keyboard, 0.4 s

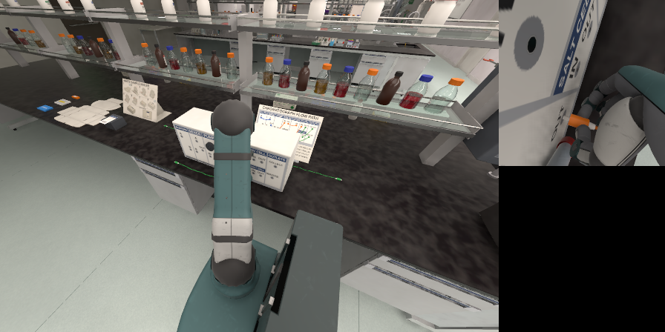R -43 713 637, -39 54 74, 53 79 -31, 0, tips 13 38 105, 20 58 108, 6 46 63. Base. Head -66 46. Camera 1595, 0 72 70, 100 0 0

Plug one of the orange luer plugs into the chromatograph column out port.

> i1
